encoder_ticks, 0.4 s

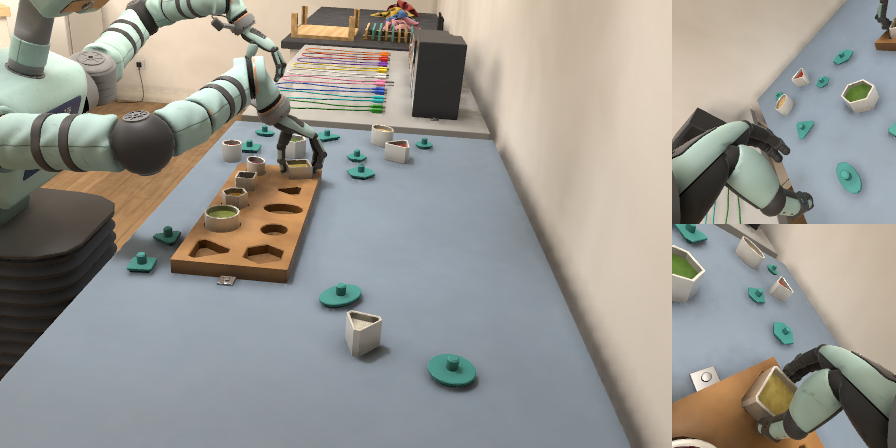R joints 109 37 -65 85 91 -94 83, 637 30 40, 0 -1 -100, 95 32 -1, 46, tips 11 9 105, 17 68 105, 4 68 105. L joints 100 114 -56 117 121 -85 59, 505 378 140, 0 0 -100, -100 0 0, 49, tips 13 -9 104, 18 -70 105, 4 -70 105. Torso joints 98. Base. Camera 771 -1134 463, -4 91 -42, 100 7 5
3288,2464,1311,3020,3085,981,2989,46,11,9,105,17,68,105,4,68,105,3181,3343,1406,3379,3430,1083,2717,49,13,-9,104,18,-70,105,4,-70,105,98,0,0,2048

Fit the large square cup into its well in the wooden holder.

3306,2466,1317,3013,3109,965,2989,60,12,5,105,17,75,105,4,76,105,3180,3345,1405,3380,3429,1085,2716,49,13,-8,104,18,-70,105,4,-70,105,98,0,0,2048
